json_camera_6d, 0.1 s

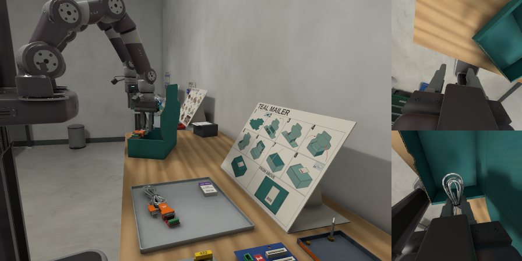R -211 -10 1011, -3 98 21, 99 5 -11, 22. L -346 -131 1251, -2 97 23, 45 21 -87, 51. Base. Camera 355, 3 -97 -22
{"right": {"position": [-0.211, -0.010, 1.011], "rotation": [0.116, -0.201, 0.973, 0.993, 0.050, -0.108], "gripper": 0.022}, "left": {"position": [-0.346, -0.131, 1.251], "rotation": [0.894, -0.081, 0.442, 0.448, 0.213, -0.868], "gripper": 0.051}, "base": [0.000, 0.000, 0.000]}

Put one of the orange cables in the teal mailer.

{"right": {"position": [-0.197, -0.022, 1.076], "rotation": [0.128, -0.209, 0.970, 0.992, 0.047, -0.121], "gripper": 0.009}, "left": {"position": [-0.346, -0.131, 1.251], "rotation": [0.894, -0.080, 0.442, 0.448, 0.212, -0.868], "gripper": 0.051}, "base": [0.000, 0.000, 0.000]}
